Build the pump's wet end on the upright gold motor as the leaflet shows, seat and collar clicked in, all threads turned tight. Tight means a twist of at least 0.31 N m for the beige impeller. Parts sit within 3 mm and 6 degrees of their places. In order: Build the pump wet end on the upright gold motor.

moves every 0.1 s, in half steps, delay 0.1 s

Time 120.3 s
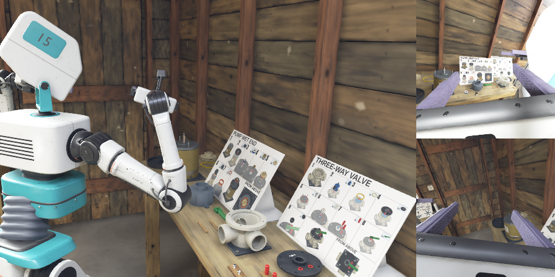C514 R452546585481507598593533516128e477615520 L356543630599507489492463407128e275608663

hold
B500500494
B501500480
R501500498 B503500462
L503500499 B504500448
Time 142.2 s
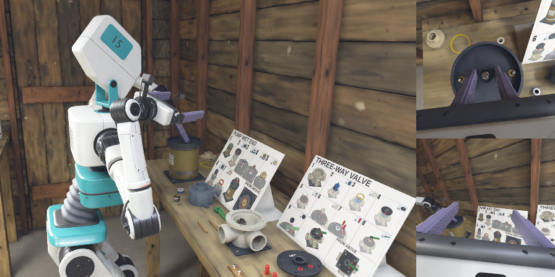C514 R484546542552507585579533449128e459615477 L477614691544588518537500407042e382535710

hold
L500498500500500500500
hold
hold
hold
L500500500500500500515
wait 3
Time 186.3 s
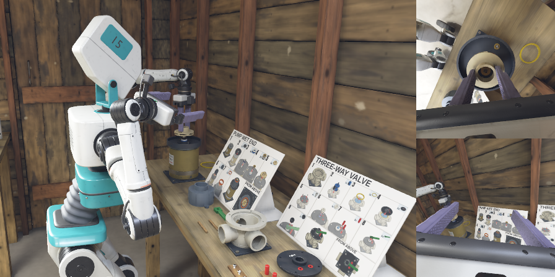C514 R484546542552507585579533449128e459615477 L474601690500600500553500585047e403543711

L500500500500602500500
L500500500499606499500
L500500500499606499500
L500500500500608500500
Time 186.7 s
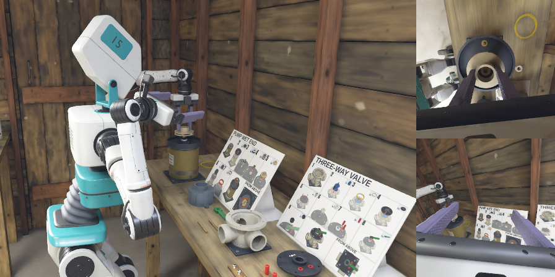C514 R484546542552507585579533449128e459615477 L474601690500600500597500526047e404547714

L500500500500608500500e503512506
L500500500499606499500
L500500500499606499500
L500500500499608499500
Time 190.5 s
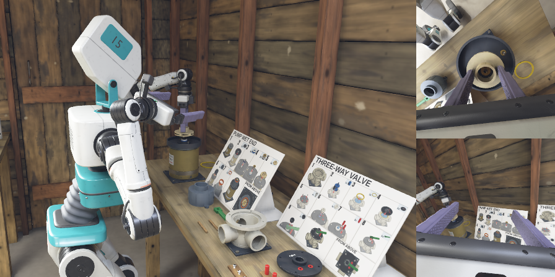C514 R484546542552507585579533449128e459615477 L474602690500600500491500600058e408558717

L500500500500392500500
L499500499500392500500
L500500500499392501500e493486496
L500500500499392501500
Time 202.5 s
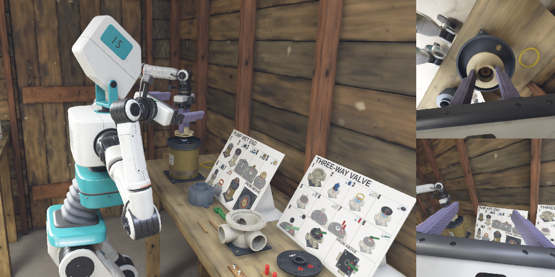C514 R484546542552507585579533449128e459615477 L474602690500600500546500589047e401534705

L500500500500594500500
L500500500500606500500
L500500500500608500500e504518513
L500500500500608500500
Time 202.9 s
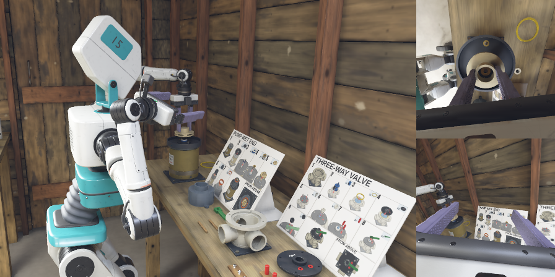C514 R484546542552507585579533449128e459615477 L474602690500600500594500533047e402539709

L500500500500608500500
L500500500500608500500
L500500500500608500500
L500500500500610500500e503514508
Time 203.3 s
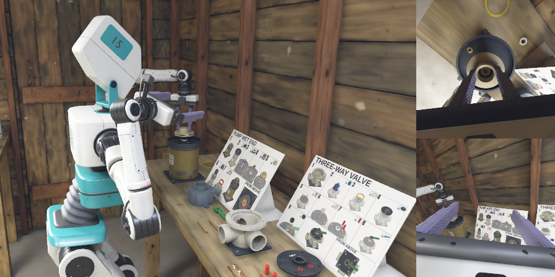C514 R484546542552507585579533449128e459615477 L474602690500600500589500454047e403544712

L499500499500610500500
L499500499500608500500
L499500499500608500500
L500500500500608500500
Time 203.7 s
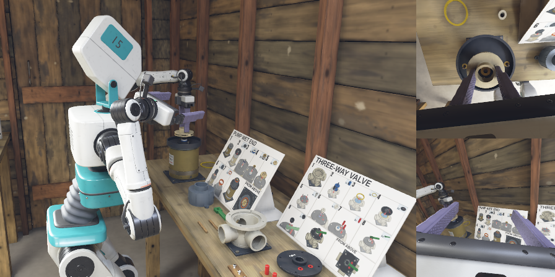C514 R484546542552507585579533449128e459615477 L474602690500600500526500404047e404547713

L500500500500608500500e503512506
L500500500500608500500
L500500500500610500500
L500500500499610499500
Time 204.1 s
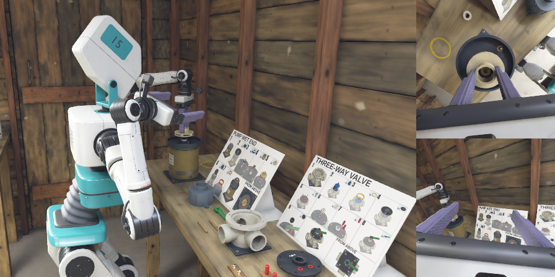C514 R484546542552507585579533449128e459615477 L474602690500600500447500415047e406551715

L500500500499608499500e503512506
L500500500500608500500
L500500500500608500500
L500500500500608500500
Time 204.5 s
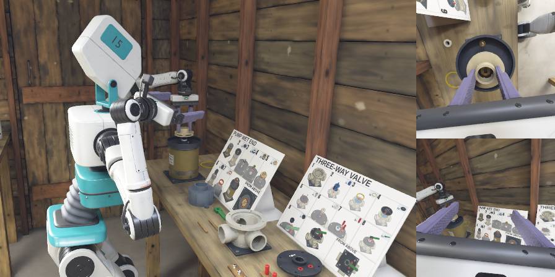C514 R484546542552507585579533449128e459615477 L474602690500600500402500481047e407554716

L500500500500608500500e503510503
L500500500500608500500
L500500500500610500500
L500500500500610500500e504508501
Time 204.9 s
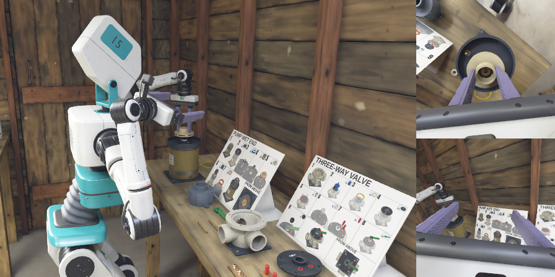C514 R484546542552507585579533449128e459615477 L474602690500600500419500559047e408557717

L500500500500608500500e496494499
L500500500500608500500
L500500500500608500500e504506501
L500500500500608500500
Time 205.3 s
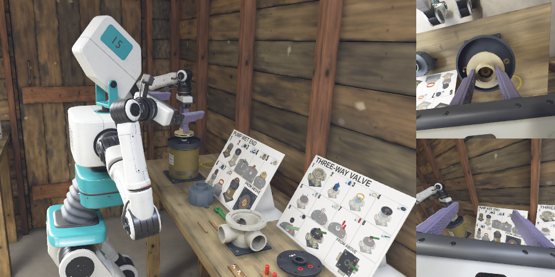C514 R484546542552507585579533449128e459615477 L474602690500600500488500599047e408557717

L500500500500592500500
L500500500500550500500
hold
L500500500500502500500
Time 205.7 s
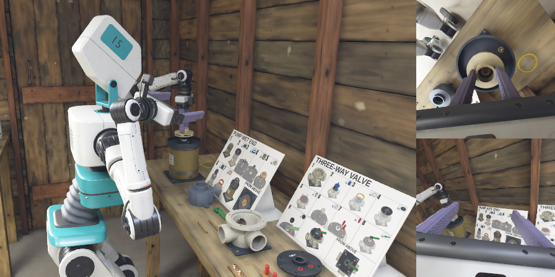C514 R484546542552507585579533449128e459615477 L474602690500600500530500595047e408559717

hold
hold
L500500500500500500511
hold
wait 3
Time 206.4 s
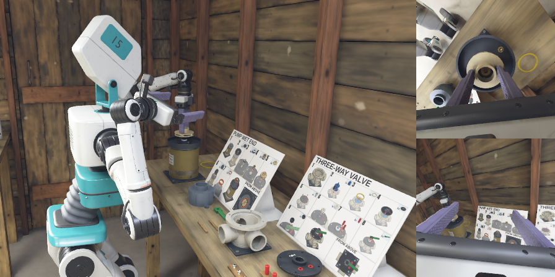C514 R484546542552507585579533449128e459615477 L474602690500600500530500595058e408559717

hold
L500500500500484500500
L500500500500444500500e497490497
L500500500500410500500
L500500500500398500500
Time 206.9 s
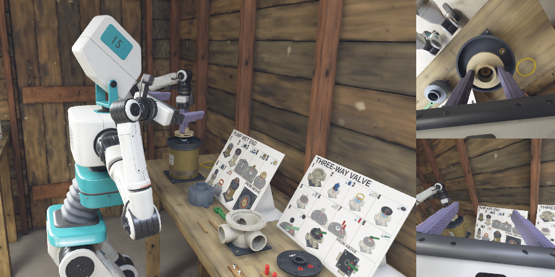C514 R484546542552507585579533449128e459615477 L474602690500600500502500600058e408558717

L500500500499398501500e496484496
L500500500499398501500
L500500500500396500500
L500500500500396500500
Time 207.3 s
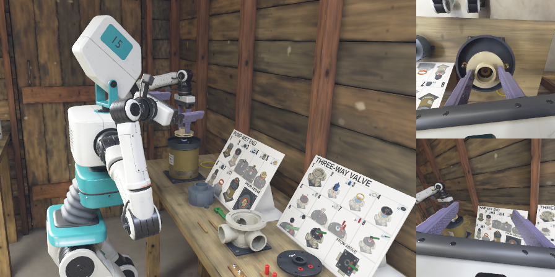C514 R484546542552507585579533449128e459615477 L474602690500600500431500573058e407555716

L500500500500398500500e493484496
L500500500500398500500
L499498499500396500500
L501500499500396500500
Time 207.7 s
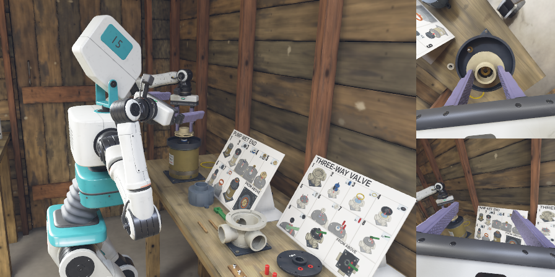C514 R484546542552507585579533449128e459615477 L474602690500600500400500503058e406552715

L500500500500398500500e493482493
L500500500500398500500
L500498500500398500500
L500500500500396500500
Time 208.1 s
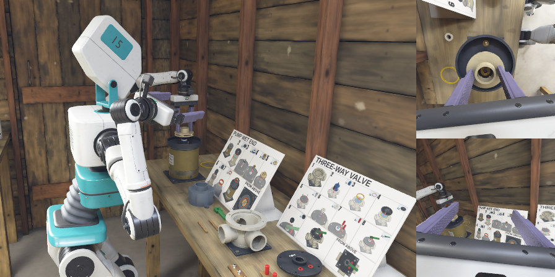C514 R484546542552507585579533449128e459615477 L474602690500600500427500432058e405549714

L500502500500396500500e493482493
L500500500500398500500
L500498500500398500500
L500500500500396500500
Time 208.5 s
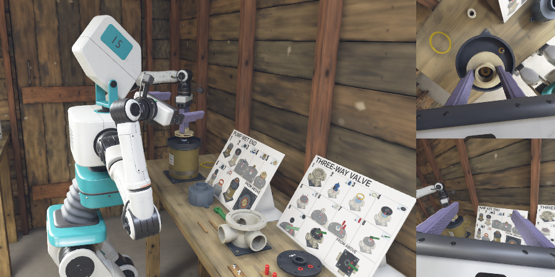C514 R484546542552507585579533449128e459615477 L474602690500600500496500400058e403545713

L500500500500396500500e494480489
L500500500500398500500
L500500500500398500500
L500500500500398500500e496478487
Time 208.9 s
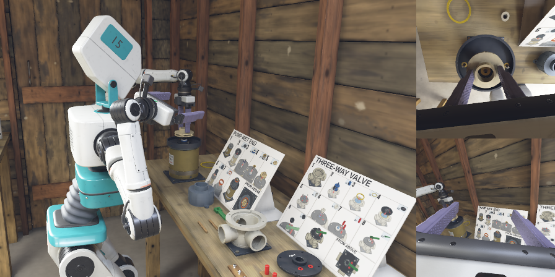C514 R484546542552507585579533449128e459615477 L474602690500600500568500426058e402542710

L500500500501398501500
L500500500501396501500
L500500500500396500500e497494494
L500500500500398500500
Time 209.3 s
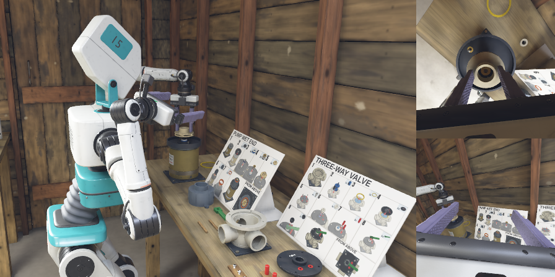C514 R484546542552507585579533449128e459615477 L474602690500600500600500496058e402538708

L500500500500398500500
L500498500500396500500
L500500500500412500500
L500500500500454500500
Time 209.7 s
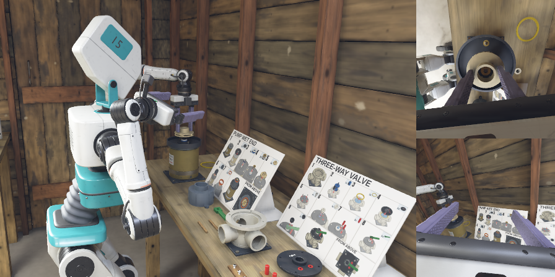C514 R484546542552507585579533449128e459615477 L474602690500600500575500566058e401534705

hold
hold
L500500500500500500460
L500500500500500500460
L500500500500500500460
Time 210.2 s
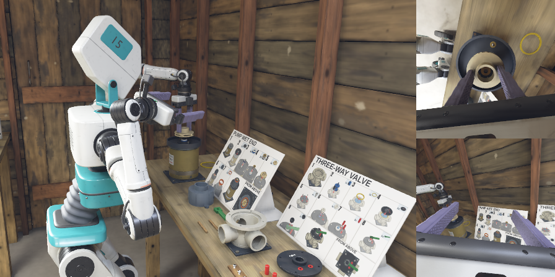C514 R484546542552507585579533449128e459615477 L474602690500600500566500575058e401534705

hold
L500500500500500500490
L500500500500500500490
L500500500500504500490
L500500500500538500500
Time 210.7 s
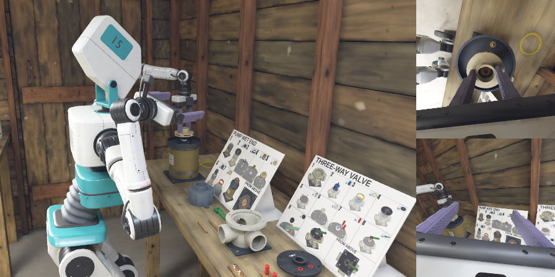C514 R484546542552507585579533449128e459615477 L474602690500600500566500575047e401534705

L500500500500580500500
L500500500500602500500
L500500500500608500500
L500500500500610500500e504518513
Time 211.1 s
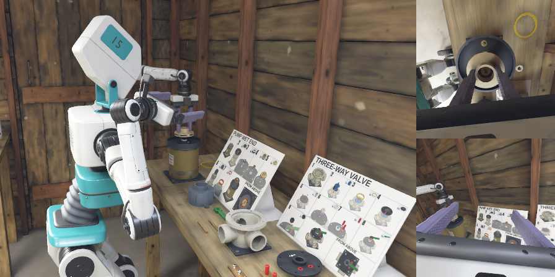C514 R484546542552507585579533449128e459615477 L474602690500600500597500524047e402539709

L500500500500610500500
L500500500500608500500
L500500500500608500500
L500500500500610500500e504516510
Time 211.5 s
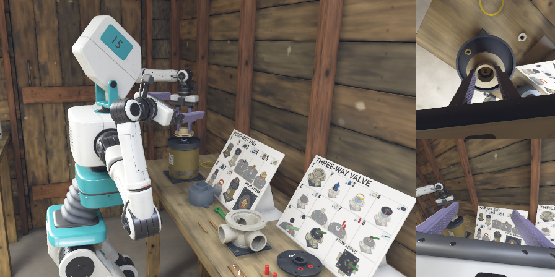C514 R484546542552507585579533449128e459615477 L474602690500600500584500445047e403543712

L500500500500610500500
L500500500500608500500
L500500500500608500500
L500500500500610500500e503514506
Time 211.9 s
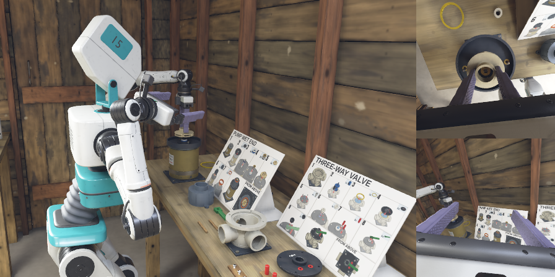C514 R484546542552507585579533449128e459615477 L474603690500600500516500401047e404547714

L500500500500610500500
L500500500500610500500
L500500500500608500500
L500500500500608500500e503512506
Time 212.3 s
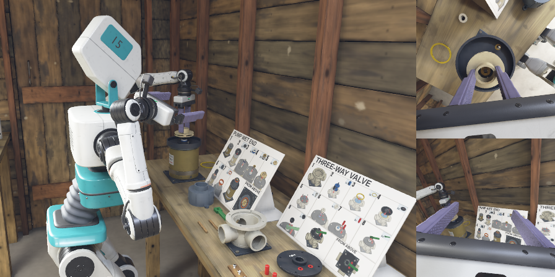C514 R484546542552507585579533449128e459615477 L474603690500600500438500422047e405551715

L500500500500610500500
L500500500500610500500
L500500500500608500500
L500500500500608500500e503510503
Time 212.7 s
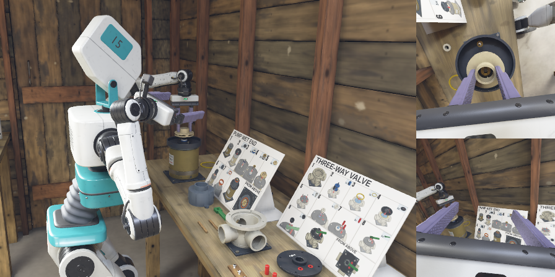C514 R484546542552507585579533449128e459615477 L474603690500600500400500492047e407554716

L500500500500610500500
L500500500500610500500
L500500500500608500500
L500500500500598500500e503508503
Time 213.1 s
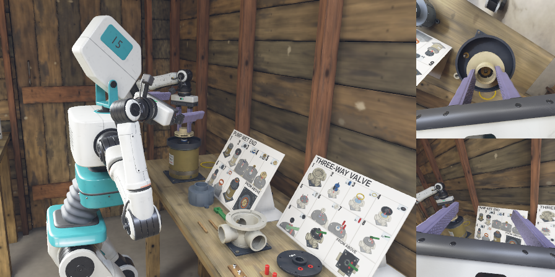C514 R484546542552507585579533449128e459615477 L474603690500600500427500568047e408557717

L500500500500582500500
L500500500500570500500
L500500500500562500500
L500500500500552500500
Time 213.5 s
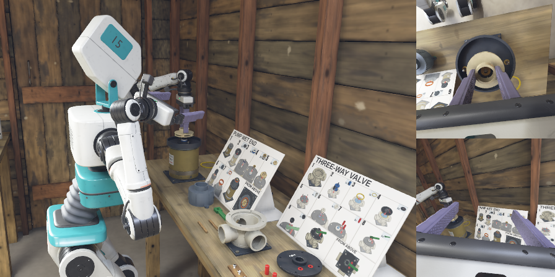C514 R484546542552507585579533449128e459615477 L474603690500600500476500597047e408559717

L500500500499542501500
L499500499499532501500
L499500499499522499500
L497500500500516500500
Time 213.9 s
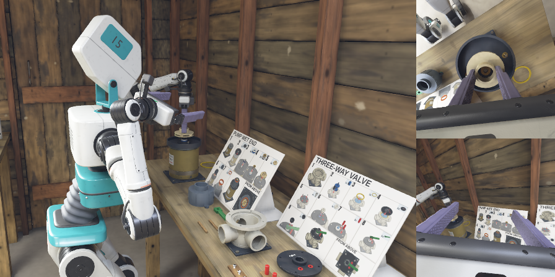C514 R484546542552507585579533449128e459615477 L474603690500600500502500600048e409560717

L500500500500514500500
L500500500500512500500
L500500500500512500500
L500500500500512500500
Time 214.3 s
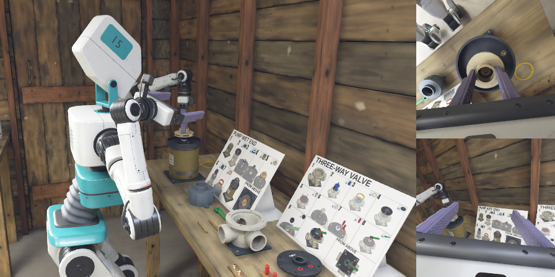C514 R484546542552507585579533449128e459615477 L474603690500600500510500599047e409560717

L500500500500510500500
L500500500500510500500
Le499494499
hold
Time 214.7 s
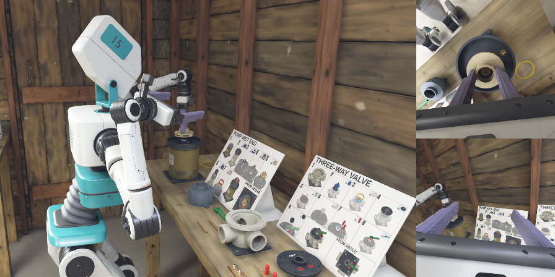C514 R484546542552507585579533449128e459615477 L474603690500600500514500599047e409560717

hold
L500500500500506500535
hold
hold
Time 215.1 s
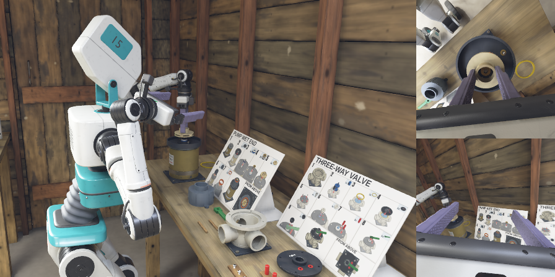C514 R484546542552507585579533449128e459615477 L474603690500600500514500599047e409559717

hold
hold
hold
hold
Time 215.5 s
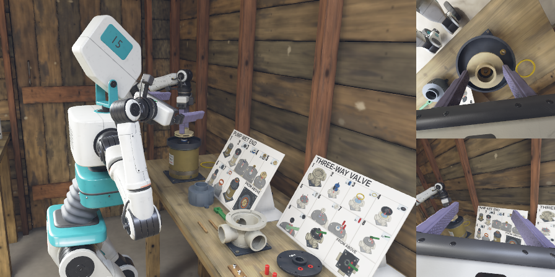C514 R484546542552507585579533449128e459615477 L474603690500600500516500599082e409559717

hold
Le507514501
Le511526503
L500488500500496500500
L501462499499488501500
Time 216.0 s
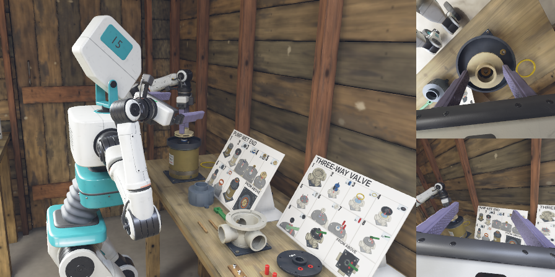C514 R484546542552507585579533449128e459615477 L474603690500600500516500599082e410562717

L501442490500474503500
L504444473502452507500
L508458455500436511500e531456463
L510474443497430511500
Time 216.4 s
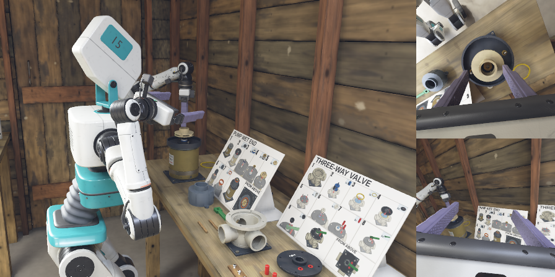C514 R484546542552507585579533449128e459615477 L475592686496600499489500599082e415555711

L513484438497430509500
L513494435496430507500
L515500433494430509500
L516504432493430507500
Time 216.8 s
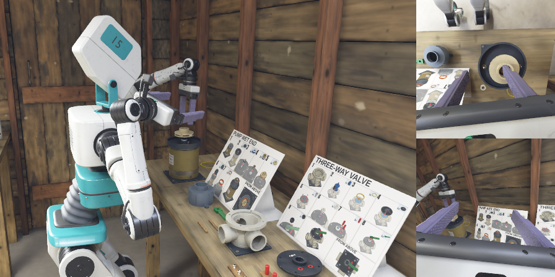C514 R484546542552507585579533449128e459615477 L478589672491599493440500580082e422551705

L516508432492428506500e512490484
L516510432490428504500e505490489
L517512433490430504500e503492491
L517514433489430503500
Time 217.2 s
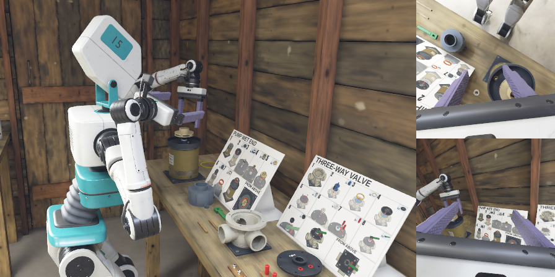C514 R484546542552507585579533449128e459615477 L481591657493598483407500538082e424549702

L519516435489428500500
L520518436490428499500
L520520439490430499500
L520524439489430497500
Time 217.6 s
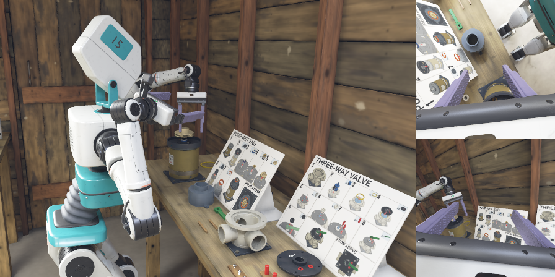C514 R484546542552507585579533449128e459615477 L486594643504597475401500485082e423547701

L520526442489428495500e489480495
L520528445489428495500e491472486
L520530445491430494500
L520534447493430493500
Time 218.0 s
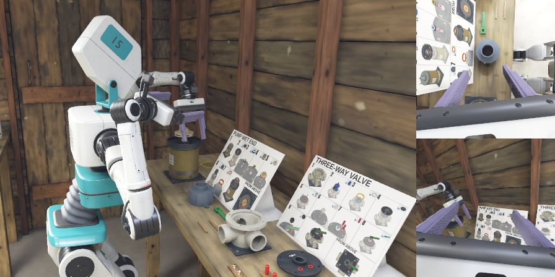C514 R484546542552507585579533449128e459615477 L490600630521594475423500436082e422542698

L519536452494430492500
L518538456493428490500
L516542460496428490500
L515546464498430490500e511448399
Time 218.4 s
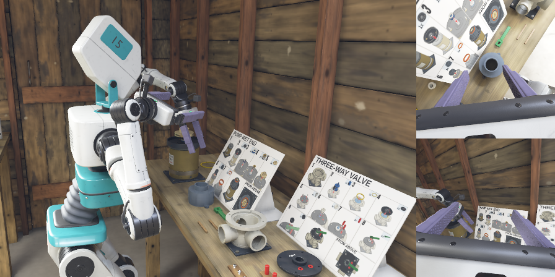C514 R484546542552507585579533449128e459615477 L494609619538592487467500406082e424532684

L512552470498430490500
L510556479500428489500
L507554487500432489500e514484377
L504550496501440490500e517502399
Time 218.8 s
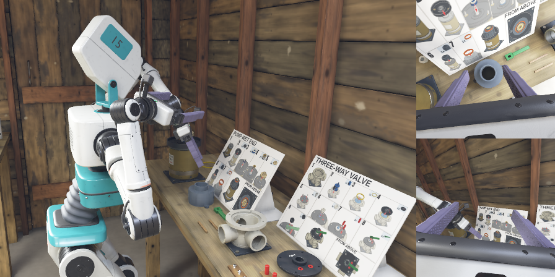C514 R484546542552507585579533449128e459615477 L497621614546588509519501402082e427525658

L500538500501454493500e522516437
L499520501500478497500
hold
L500500500500500500500
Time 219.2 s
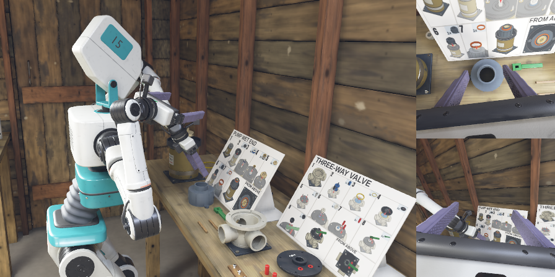C514 R484546542552507585579533449128e459615477 L497627614545586522544500410082e430528650

hold
L500500500
Le506504508
Le520520528
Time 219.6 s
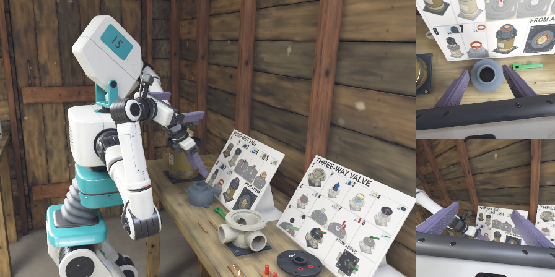C514 R484546542552507585579533449128e459615477 L497627614545586522544500410082e431528650

Le530536543
Le535544548
L500500500e535548545
Le533550541
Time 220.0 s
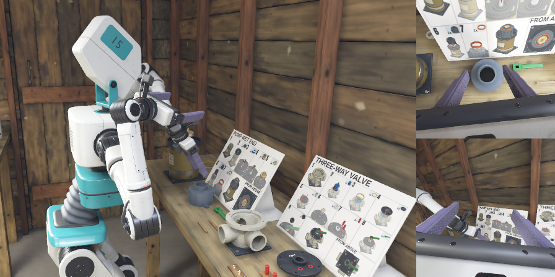C514 R484546542552507585579533449128e459615477 L497627614545586522544500410082e438537660

Le532554536
L503506503e530558532
L509524506e527554521
L514540505e520540508
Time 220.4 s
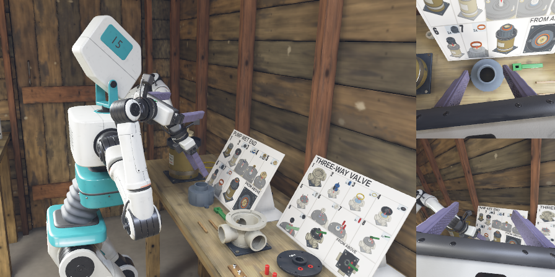C514 R484546542552507585579533449128e459615477 L497628614545587522544500410082e444549667

L513548507
L509546506
L504540501
L501534499
